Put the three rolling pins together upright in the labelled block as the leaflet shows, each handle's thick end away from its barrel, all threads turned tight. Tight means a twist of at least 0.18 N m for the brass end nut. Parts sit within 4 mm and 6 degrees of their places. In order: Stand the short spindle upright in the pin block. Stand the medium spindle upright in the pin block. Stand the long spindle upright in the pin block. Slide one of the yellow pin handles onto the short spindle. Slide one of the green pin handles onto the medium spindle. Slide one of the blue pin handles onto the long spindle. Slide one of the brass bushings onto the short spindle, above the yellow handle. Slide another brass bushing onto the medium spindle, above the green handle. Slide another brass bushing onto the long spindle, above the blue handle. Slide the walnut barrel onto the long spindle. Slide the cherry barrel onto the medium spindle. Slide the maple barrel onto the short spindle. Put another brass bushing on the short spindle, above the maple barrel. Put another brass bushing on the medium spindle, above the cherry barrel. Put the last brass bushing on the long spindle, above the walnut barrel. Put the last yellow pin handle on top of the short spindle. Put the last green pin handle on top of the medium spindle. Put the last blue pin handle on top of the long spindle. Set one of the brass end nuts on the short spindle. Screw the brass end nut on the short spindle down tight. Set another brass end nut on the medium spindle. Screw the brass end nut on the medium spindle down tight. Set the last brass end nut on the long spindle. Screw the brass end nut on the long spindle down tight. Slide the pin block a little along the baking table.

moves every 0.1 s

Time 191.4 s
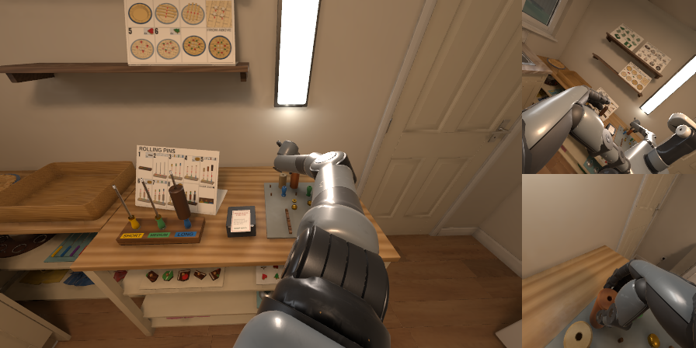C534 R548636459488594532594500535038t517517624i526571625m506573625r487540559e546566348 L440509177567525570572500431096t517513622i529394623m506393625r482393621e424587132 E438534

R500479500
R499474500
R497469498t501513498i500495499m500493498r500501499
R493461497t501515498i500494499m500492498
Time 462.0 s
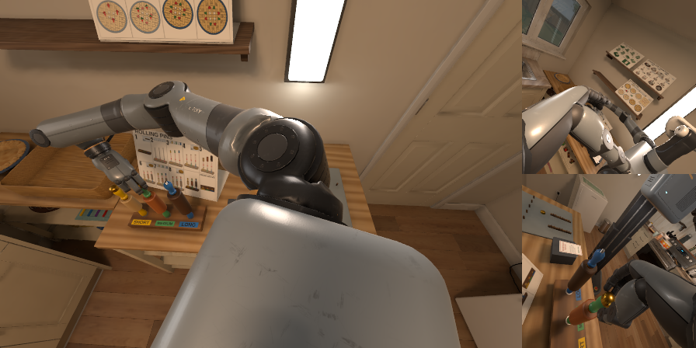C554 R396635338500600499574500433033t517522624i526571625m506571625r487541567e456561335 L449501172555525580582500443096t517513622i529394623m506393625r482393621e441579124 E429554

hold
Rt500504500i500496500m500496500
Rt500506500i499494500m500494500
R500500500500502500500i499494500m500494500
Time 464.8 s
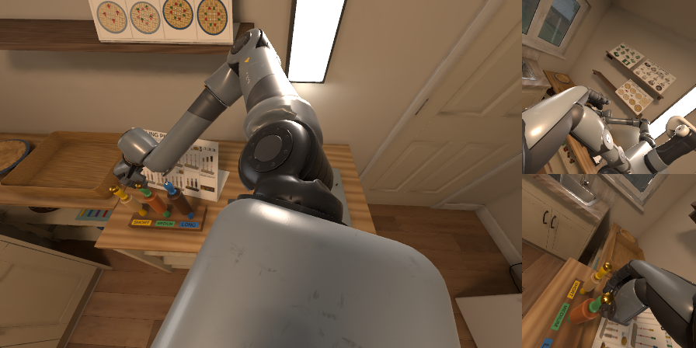C554 R397636338501600499406501533019t517529623i525564625m506564624r486543557e497547358 L449501172555525580582500443096t517513622i529394623m506393625r482393621e441579124 E429554

R499500499501552500500
R499501500500555500500e470518492
R499500500500555499500
R499500499500554498500e460517484
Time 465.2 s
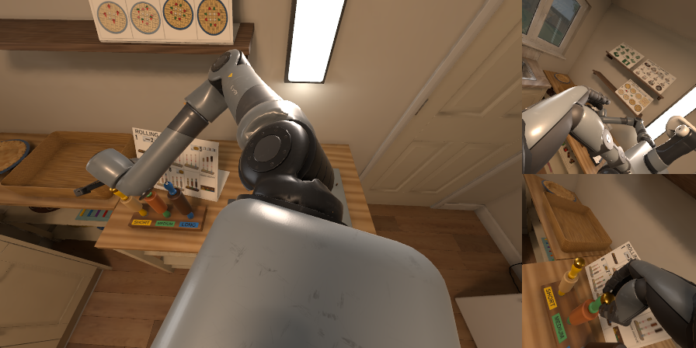C554 R397636338499600499460501592019t517529623i525564625m506564624r486543557e486555355 L449501172555525580582500443096t517513622i529394623m506393625r482393621e441579124 E429554

R499500499501554498500
R500500499501555498500e460517477
R500500499500554499500
R499500499500553499500
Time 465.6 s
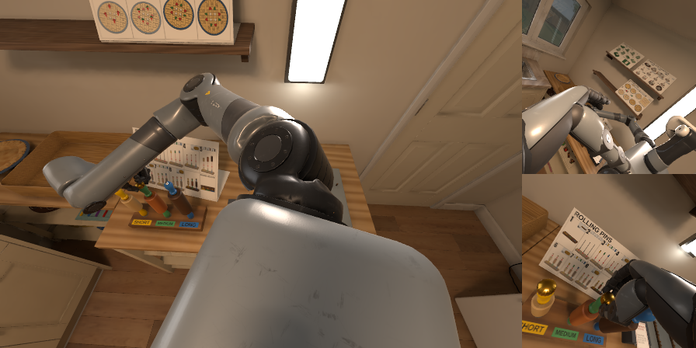C554 R397636339499600500540501592019t517529623i525564625m506564624r486543557e471563346 L449501172555525580582500443096t517513622i529394623m506393625r482393621e441579124 E429554

R500500498500537498500
R501500498500516499500
hold
hold
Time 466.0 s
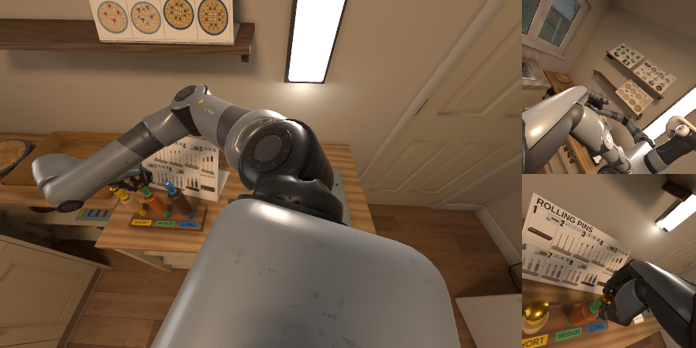C554 R397636338500600500561500580019t517529623i525564625m506564624r486543557e465566342 L449501172555525580582500443096t517513622i529394623m506393625r482393621e441579124 E429554

hold
hold
R499500500499499500500t501512497i500494498m500495498
R499500500499498500500t500503500i500498500m500499500
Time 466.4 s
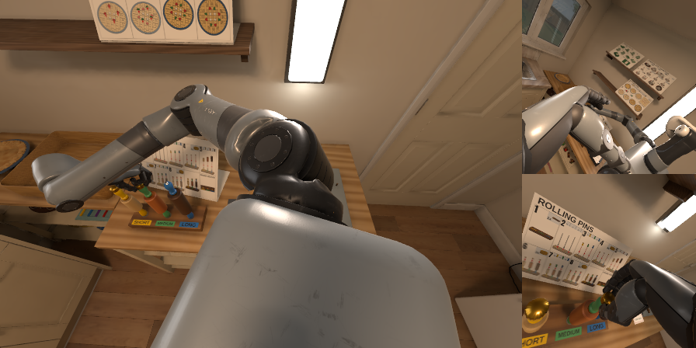C554 R396636338500600499560501580019t517528623i525564625m506564625r486543557e466566342 L449501172555525580582500443096t517513622i529394623m506393625r482393621e441579124 E429554

R500500500500498500500t500499500i500501500m500501500
R501500500500497500500t500499500i500501500m500502500e499496501
R501500500500496500500t500499500i500502500m500502500
R500500500500493500500t500498500i500503500m500502500
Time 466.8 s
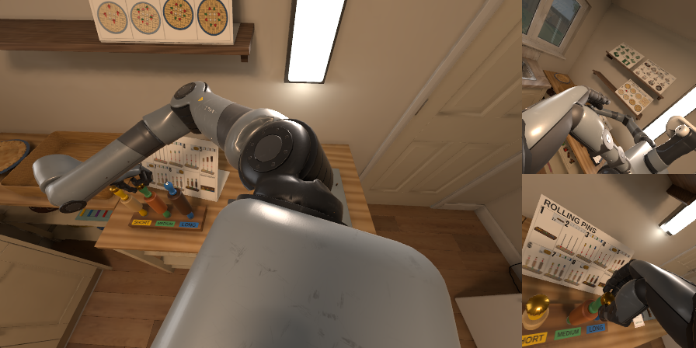C554 R396636338500600500555500583024t517526624i525566625m506566625r486543557e466565342 L449501172555525580582500443096t517513622i529394623m506393625r482393621e441579124 E429554

R500500501500478500500t500495500i501506500m500506500r500499502
R500500501500462500500m500505500r500499505
R502500500500454501500i500503500r500499505e525484520
R502500500500452501500r500499505
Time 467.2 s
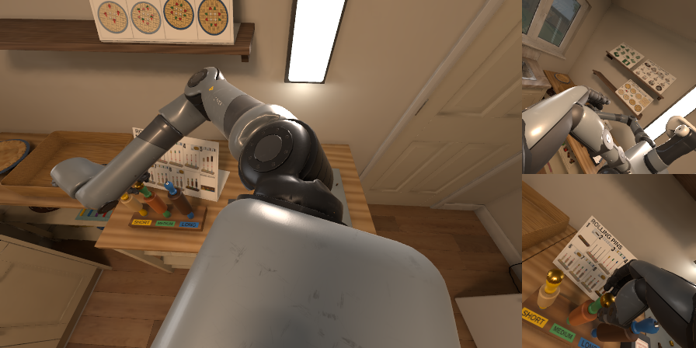C554 R396636338500600500501500600033t517522624i526572625m506571625r487542561e473561348 L449501172555524580582500443096t517513622i529394623m506393625r482393621e441579124 E429554

R502499500499453501500r500499505
R501500500499453500500r500499504
R500500500500452501500r500499503e533484514
R500500500499452501500t500501500
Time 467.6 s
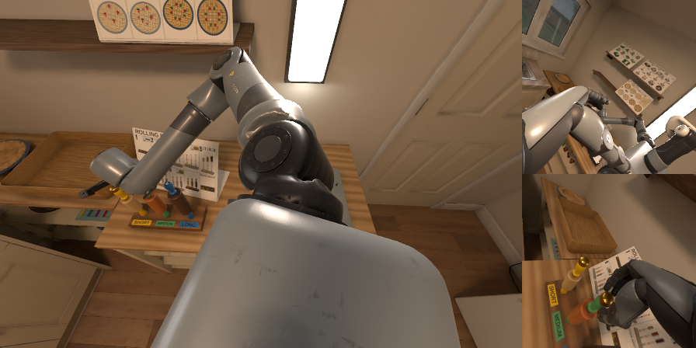C554 R397636338500600500435500576034t517521624i526572625m506571625r487540566e487554356 L449501172555525580582500443096t517513622i529394623m506393625r482393621e441579124 E429554

R500500500499453501500
R501500501499453501500
R501499501499454501500e517482503
R500499501499457501500
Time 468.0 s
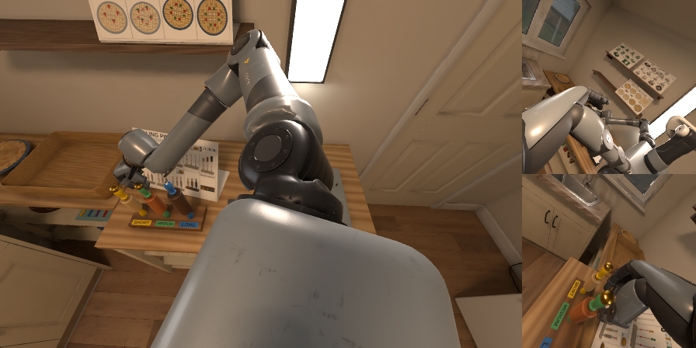C554 R397636338501600500401501515033t517522624i526572625m506571625r487540567e497547358 L449501172555525580582500443096t517513622i529394623m506393625r482393621e441579124 E429554

R498499501499473501500
R498499502499490501500
hold
hold
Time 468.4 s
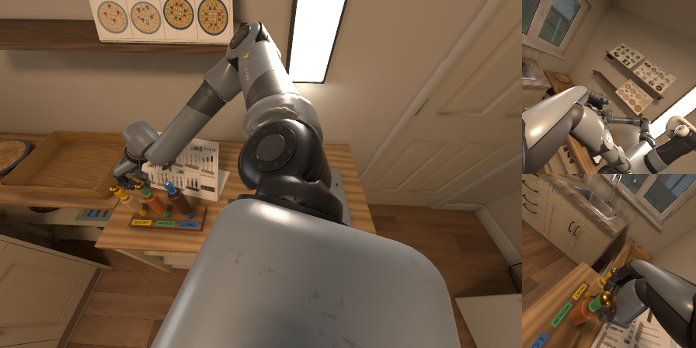C554 R397636338500600500400500499033t517522624i526572625m506571625r487540567e498544358 L449501172555525580582500443096t517513622i529394623m506393625r482393621e441579124 E429554

R501499500500500500500
hold
Rt500505500i499494500m500494500
R499500499500501500500
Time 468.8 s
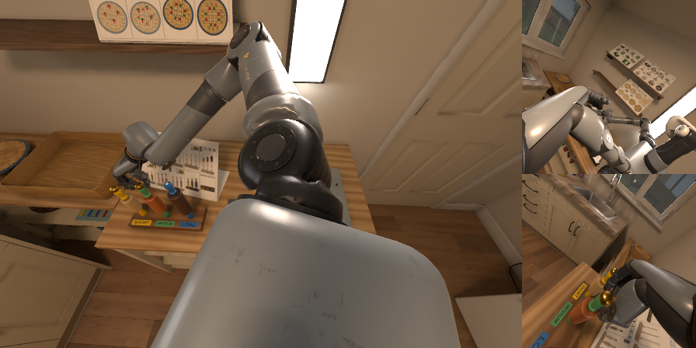C554 R397636338500600500400500499027t517525624i525569625m506568625r487540567e498544358 L449501172555525580582500443096t517513622i529394623m506393625r482393621e441579124 E429554

R499500498500503500500i499494500m500494500
R500500499500504500500t500504500i500495500m500495500
R500500500500505500500t500504499i500497499m500498499
R500500500500506500500t501514496i499492497m500494497r500500497
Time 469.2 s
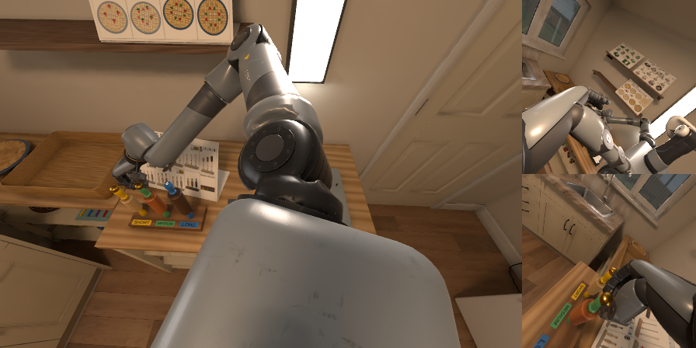C554 R397636338500600500400500505021t516527624i525565625m506564625r487540567e498545358 L449501172555525580582500443096t517513622i529394623m506393625r482393621e441579124 E429554

R500501500500514500500t503522492i499489496m500491495
R500500500500531499500t503520494r500500497
R500500499500544499500t503520494i499488497m500491497r500500497e486514498
R500500499500548500500t503523492i499487496m500490496r500500497
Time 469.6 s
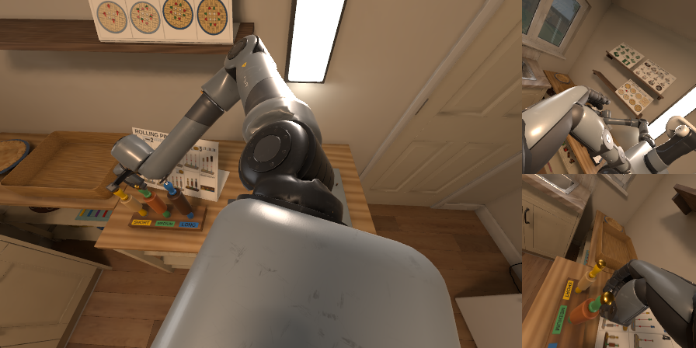C554 R396636338500600499415501553018t516529623i525565625m506563624r487540562e495550358 L449501172555525580582500443096t517513622i529394623m506393625r482393621e441579124 E429554

R500500499501549500500t504525491i499486496m500489496r500500497
R500500499501549499500t504527490i499485495m500488495r500500497e466515489
R499500500501548499500t504525491i499486495m500489495
R499500500501548499500t504524492i499487496m500490496r500501498
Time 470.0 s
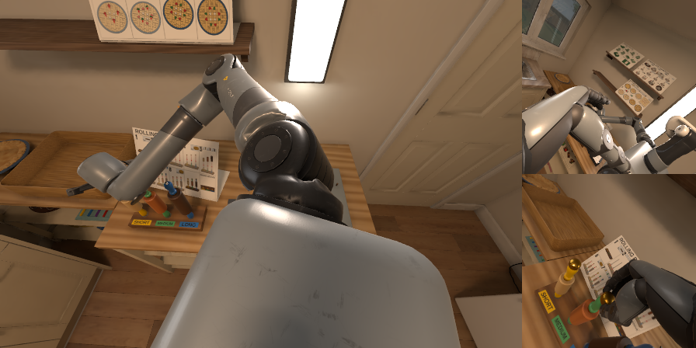C554 R396636338499600499473500596018t516529623i525564624m506563624r487540559e483556354 L449501172555525580582500443096t517513622i529394623m506393625r482393621e441579124 E429554

R500500499500549498500t504522492r500501498e464517480
R500500499500549498500t504522493i499488496m500491496
R499500500500549499500t504521494m500491497r500501499e470514478
R499500500500549499500t504520494i499489497
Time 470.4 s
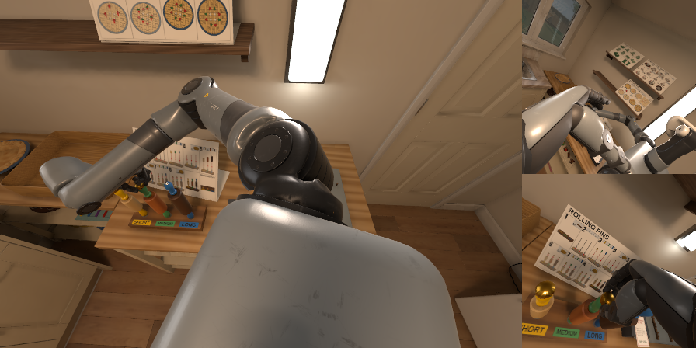C554 R396636338499600499545501589018t516529623i525564624m506563624r487542557e469564345 L449502172555525580582500443096t517513622i529394623m506393625r482393621e441579124 E429554

R500500499500539498500m500492497r500501499
R500500499500519499500t504519494r500501499
R501500500500505500500t504516495i499490497m500493497
R501500500t504512497i499493498m500495498
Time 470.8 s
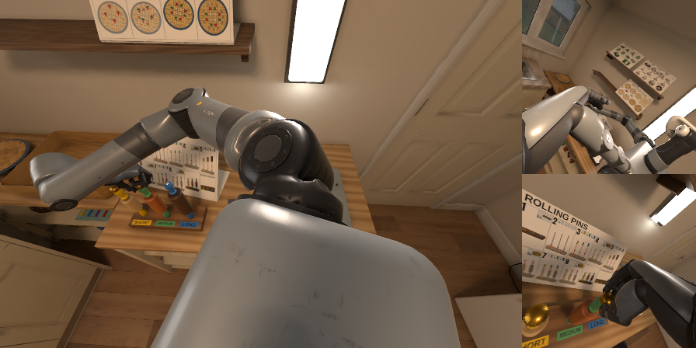C554 R397636338500600500567500574019t517529623i525565625m506563624r486543556e464567340 L449502172555525580582500443096t517513622i529394623m506393625r482393621e441579124 E429554

Rt503513497i499492498
Rt503515496i499491498m500494498
Rt502513496i499492498m500495498
Rt501505499i500497499m500498499
R500500500500499500500t500499500i500501500m500501500
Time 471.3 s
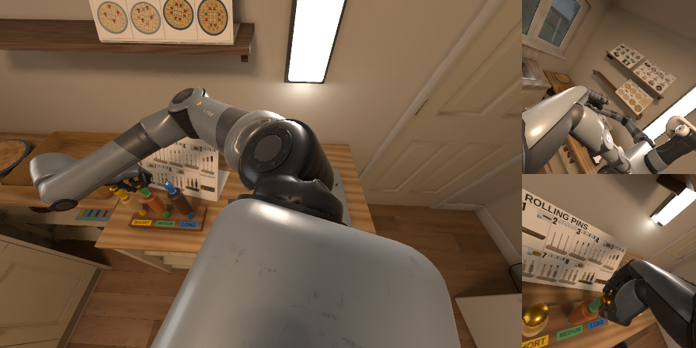C554 R396636338500600500567500574019t517528623i525565625m506563624r486543556e464567340 L449502172555525580582500443096t517513622i529394623m506393625r482393621e441579124 E429554

R500500500500498500500t500499500
R500500500500497500500t500498500i500502500m500502500
R500500500500496500500t500498500i500502500m500502500
R500500500500494500500t500495500i501505500m500506500r500500501
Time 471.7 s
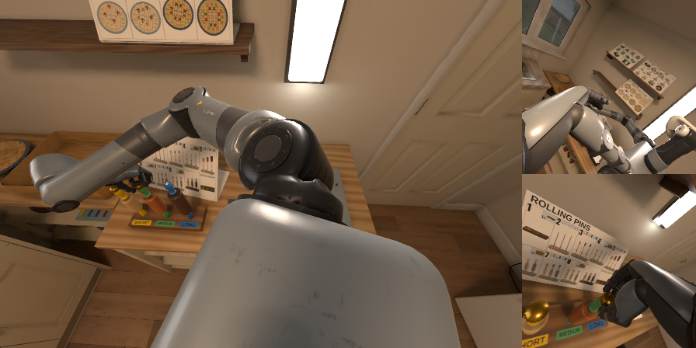C554 R396636337500600500563500577024t517525623i525567625m506565624r486543556e464567341 L449501172555525580582500443096t517513622i529394623m506393625r482393621e441579124 E429554

R500500501500479500500t500496500m500506500r500499505
R501500501500461500500e519486518
R502500500500453500500r500499505
R502500500499452501500r500499505
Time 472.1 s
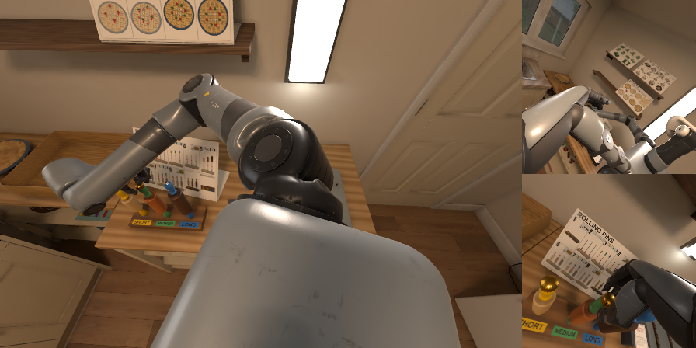C554 R396636338500600500519500598033t517522623i526571625m506571624r487542561e472562347 L449502172555524580582500443096t517513622i529394623m506393625r482393621e441579124 E429554

R502500500499451501500r500499505e533483521
R501500500500451501500
R500500500500451501500
R500500500499452501500e534482513
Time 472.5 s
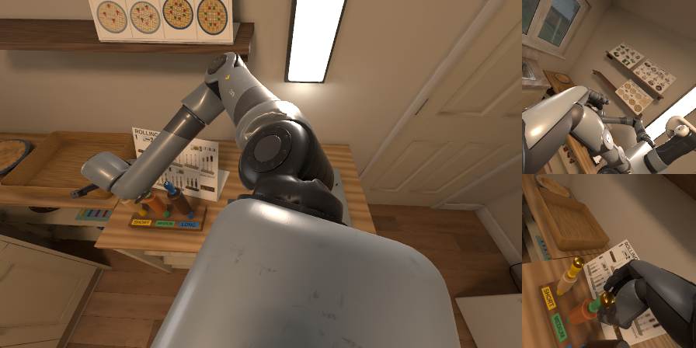C554 R396636338500600500447500585033t517522623i526572625m506571624r487541566e486555355 L449501172555525580582500443096t517513622i529394623m506393625r482393621e441579124 E429554

R500499501499451501500
R500499501499452501500
R501500501499452501500
R500499501499454501500e509481501
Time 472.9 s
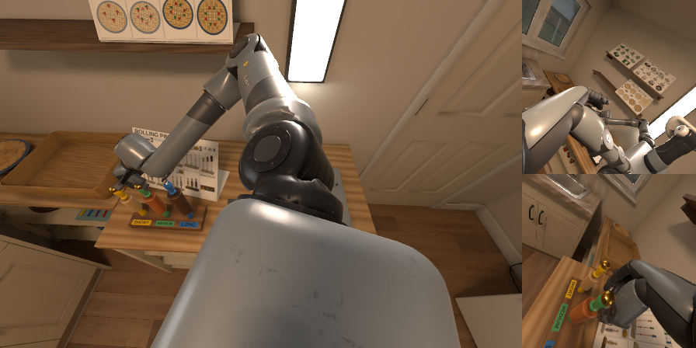C554 R397636337501600500403501526033t517522623i526572625m506571624r487541566e497548358 L449501172555525580582500443096t517513622i529394623m506393625r482393621e441579124 E429554

R498498502499470501500
R498498501499489501500
hold
hold
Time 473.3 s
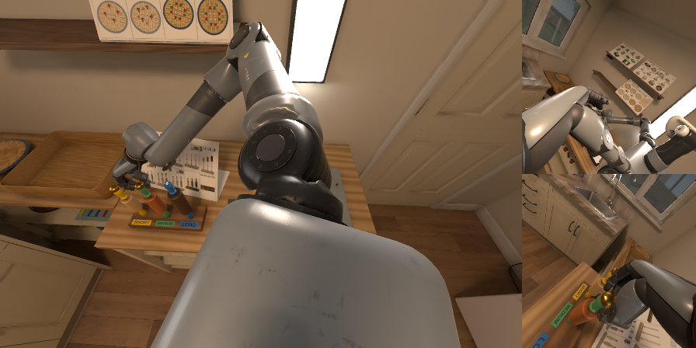C554 R397636338500600500400500499033t517522623i526572625m506571624r487541566e498544358 L449501172555525580582500443096t517513622i529394623m506393625r482393621e441579124 E429554

hold
R500500501
hold
R500500501
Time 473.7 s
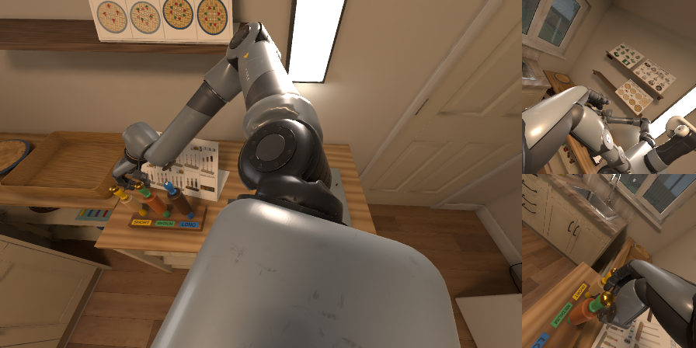C554 R397636338500600500400500499033t517522623i526572625m506571624r487541566e497544358 L449501172555525580582500443096t517513622i529394623m506393625r482393621e441579124 E429554

R500500501
hold
hold
R500500499500501500500t500501500i500497499m500499500
R499500499500502500500t500507500i499493499m500495500
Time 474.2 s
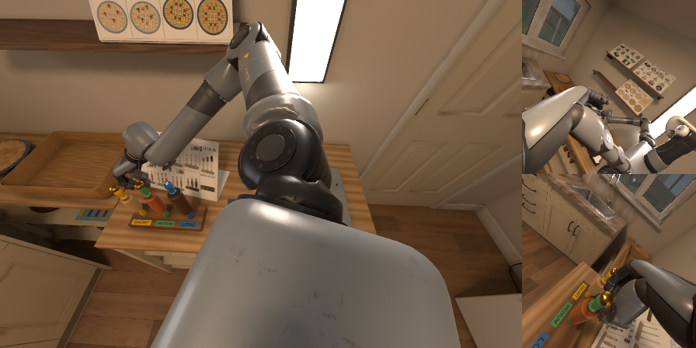C554 R397636338500600500400500500033t517522623i526571625m506571624r487541566e497544358 L449501172555525580582500443096t517513622i529394623m506393625r482393621e441579124 E429554

R499500499500503500500t500510500i499494500
R500500500500504500500t500504500m500495500
R501500500500505500500t500498500i500501500m500495500
R501500500500510500500t501506499i500496499m500498499
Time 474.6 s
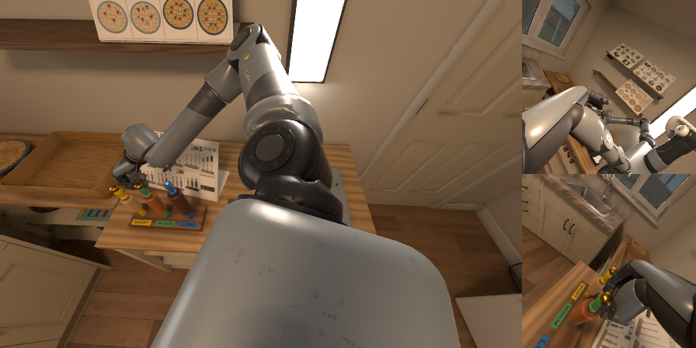C554 R397636338500600500400500506023t516526624i525567625m506565625r487541566e498545358 L449501172555525580582500443096t517513622i529394623m506393625r482393621e441579124 E429554

R500501500500527499500t503521494i499490497m500493497r500500498
R500501500500544499500t503527491i499487496m500491496r500500497
R499500499500552500500i499487496m500490496e478517495
R499500499501550500500t504525490i499485495m500489495r500500497
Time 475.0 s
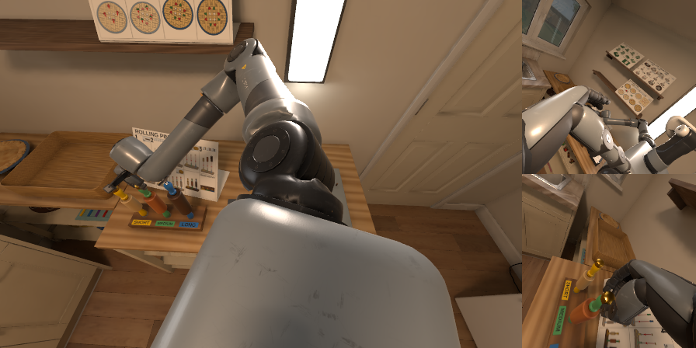C554 R396637338500600498419501559018t515530623i525565624m506564624r487541564e493552357 L449502172555525580582500443096t517513622i529394623m506393625r482393621e441579124 E429554

R499500499501531500500t505527490i499485495m500488495r500500497
R500500500501511499500
Rt506525490r500500497
Rt507524491i499487496m500489495
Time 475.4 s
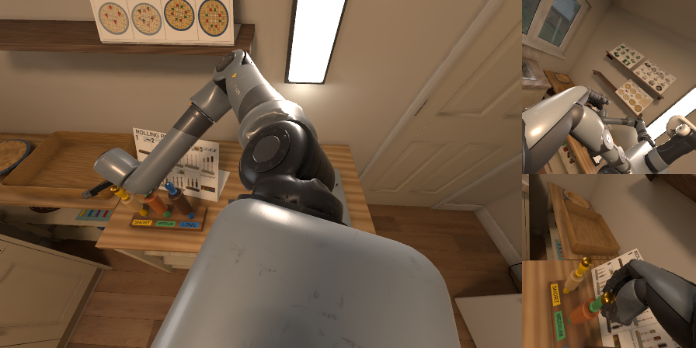C554 R397637338500600500439500579018t514530623i525565624m506564624r487541560e489555356 L449502172555524580582500443096t517513622i529394623m506393625r482393621e441580125 E429554

Rt507523492i499488496m500490496r500501497
Rt506522492m500491496
R500500500500504500500t506531487i499483494m500486494
R500500500500511500500t507533486i499482494r500501499
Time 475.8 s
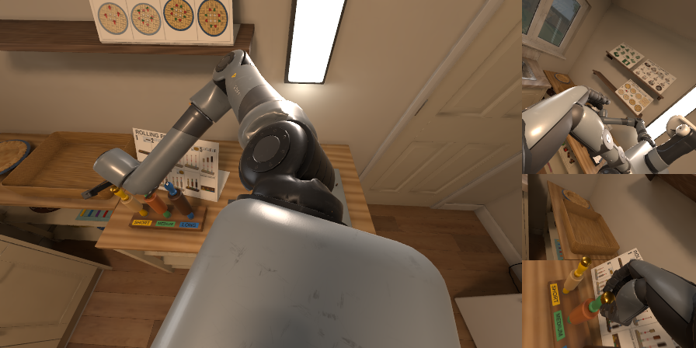C554 R397637338500600500440500580018t515530623i525565624m506564624r487542557e488556356 L449502172555525580582500443096t517513622i529394623m506393625r482393621e441580124 E429554

R500500500500516500500t507533485m500485493e488503496
R500500500500517500500
R500499500500513499500
R500499500500507499500
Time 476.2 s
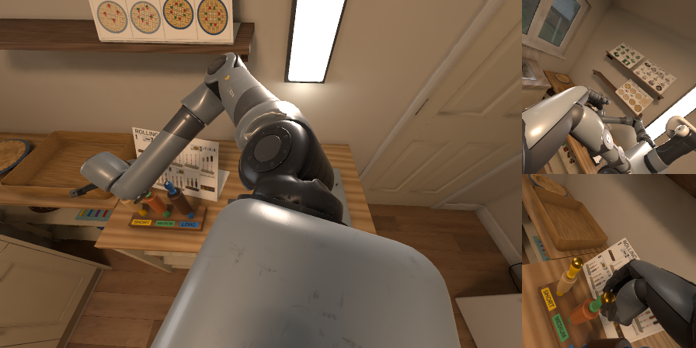C554 R397636338500600499459501591017t515531623i525565624m506564624r486543557e484556354 L449501172555525580582500443096t517513622i529394623m506393625r482393621e441579124 E429554

hold
hold
hold
hold
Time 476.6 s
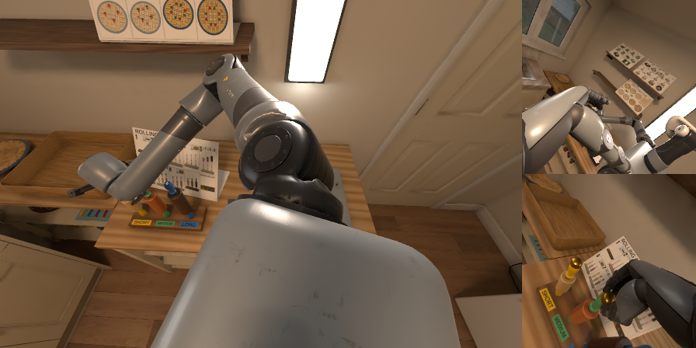C554 R397636337500600499461501592017t515531623i525565624m506564624r486543557e483557354 L449501172555525580582500443096t517513622i529394623m506393625r482393621e441579124 E429554

hold
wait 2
R500499500500507500500t509533485i498481493
R500499500500515500500
R500499500500518500500
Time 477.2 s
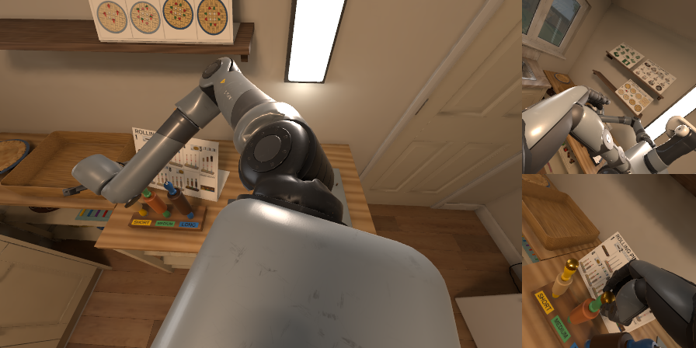C554 R396636337500600499474501597018t515531623i525565624m506564624r486543557e481558353 L449501172555525580582500443096t517513622i529394623m506393625r482393621e441579124 E429554

R500499500500516500500
R500499500500510500500
hold
R501499500
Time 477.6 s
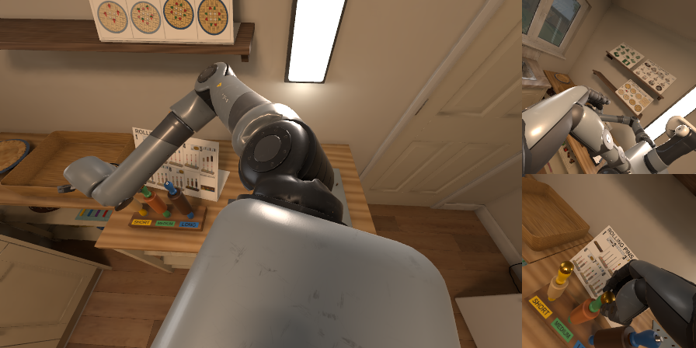C554 R397636337500600499486501599018t515531623i525565624m506564624r486543557e478560351 L449501172555525580582500443096t517513622i529394623m506393625r482393621e441579124 E429554

hold
R501499500500502499500
R500499500500506499500
R500499500500510500500
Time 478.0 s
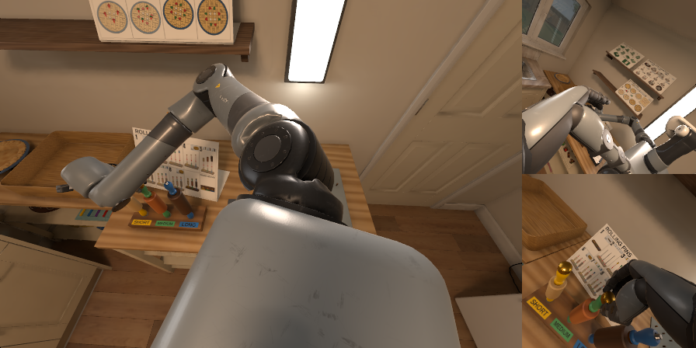C554 R397636337500600499491501600018t515530623i525565624m506564624r486543557e477560351 L449501172555525580582500443096t517513622i529394623m506393625r482393621e441579124 E429554

R500499500500512500500e491501495
R500499500500511500500
R501499500500507500500
R501499500
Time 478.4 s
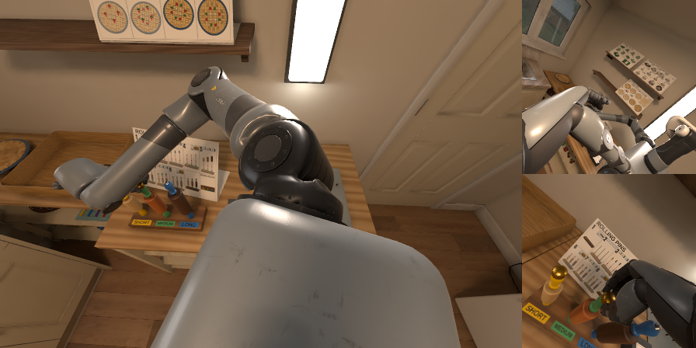C554 R397636337500600499503501600018t515530623i525565624m506564624r486543557e475561349 L449501172555525580582500443096t517513622i529394623m506393625r482393621e441579124 E429554

Rt510533485
hold
R501499500500501500500
R500499500500506500500
R500499500500510500500
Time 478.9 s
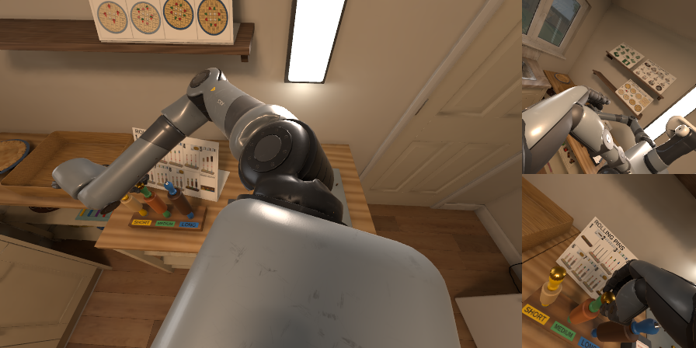C554 R396636337500600499508501600018t516530623i525565624m506564624r486543557e474561349 L449501172555525580582500443096t517513622i529394623m506393625r482393621e441579124 E429554

R500499500500512500500
R501499500500512499500
hold
R501499500500503500500
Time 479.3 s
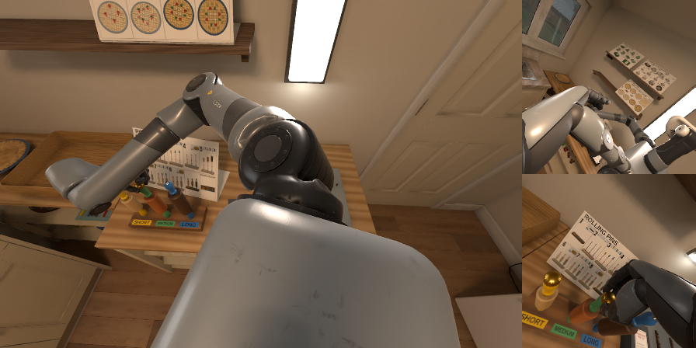C554 R397636337500600499520501598018t516530623i525565624m506565624r486543557e472563347 L449501172555525580582500443096t517513622i529394623m506393625r482393621e441579124 E429554

hold
hold
hold
R500499500500506500500
R500499500500510500500
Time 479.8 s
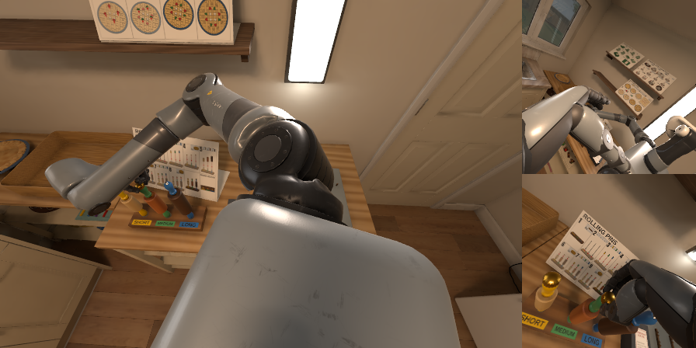C554 R396636337500600499523501597018t515530623i525565624m506565624r486543557e471563347 L449501172555525580582500443096t517513622i529394623m506393625r482393621e441579124 E429554

R501499500500512500500
R501499500500512500500
R501499500500508499500
hold
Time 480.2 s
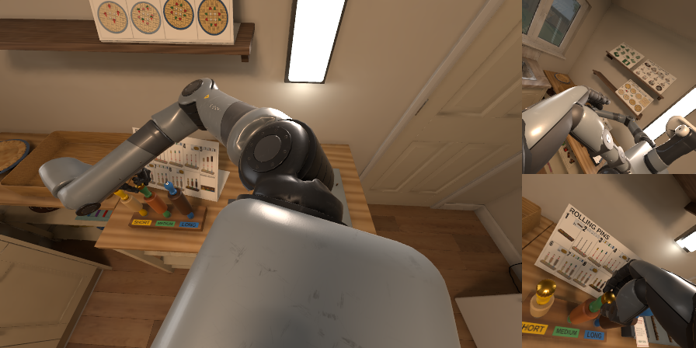C554 R397636337500600499537501593018t514530623i525564624m506565624r486543557e469565345 L449501172555525580582500443096t517513622i529394623m506393625r482393621e441579124 E429554

Rt512533485
hold
R501499500500502500500
R500499500500506500500
R500499500500510500500
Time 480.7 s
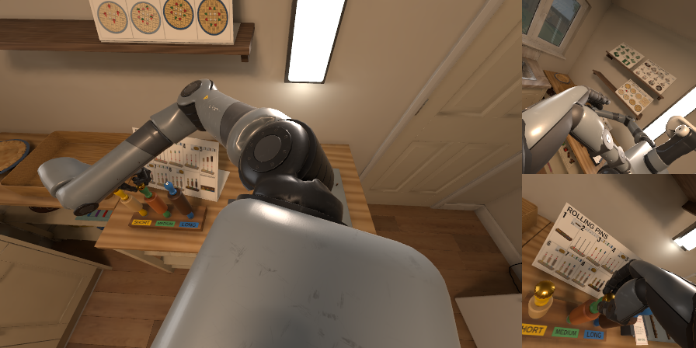C554 R396636338500600500540500592000t525542620i524555621m506562623r486543557e468565344 L449501172555525580582500443096t517513622i529394623m506393625r482393621e441579124 E429554

R500499499500512500500t497523489i499491497m500485494e493500495
R500500498500511500500t496517492
R500499496500506500500t497515493i499488496m500494498
Rt498511495i499487496m500495499
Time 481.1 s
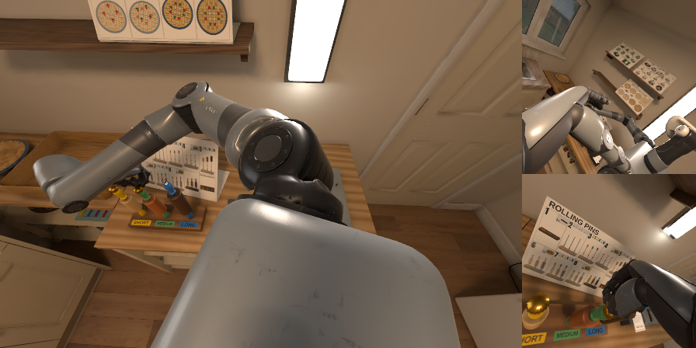C554 R397636338500600500553500585000t521550617i525559623m506553620r486543557e466565342 L449501172555525580582500443096t517513622i529394623m506393625r482393621e441579124 E429554

Rt498506498i499489497m500498500
Rt498502500i499490498m500499501
Rt497499501i499492498m500501501
Rt497497501i499493498m500501501
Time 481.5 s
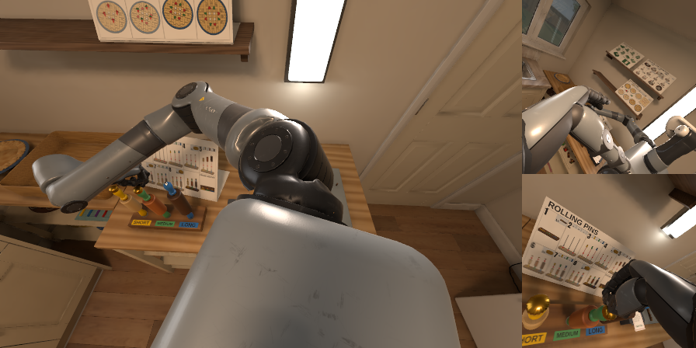C554 R396636338500600500553500585000t521548619i525559625m506553621r486543557e466565342 L449501172555525580582500443096t517513622i529394623m506393625r482393621e441579124 E429554

Rt497492503i500498499m500506502r500500502
Rt496482504i501507500m500513503r500498506
Rt496475504i501513500m500517502r500499507
Rt496474503i501512500m500513501
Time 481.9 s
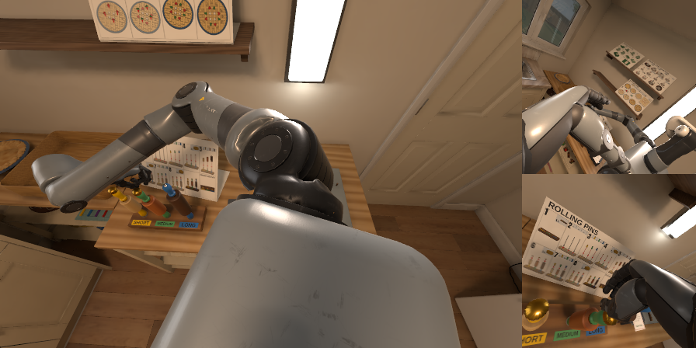C554 R396636338500600500553500585016t519535622i525567624m506568624r487541563e466565342 L449501172555525580582500443096t517513622i529394623m506393625r482393621e441579124 E429554

Rt496477502r500499505
R501501497500500500500t496482501
hold
R501500500t500501500
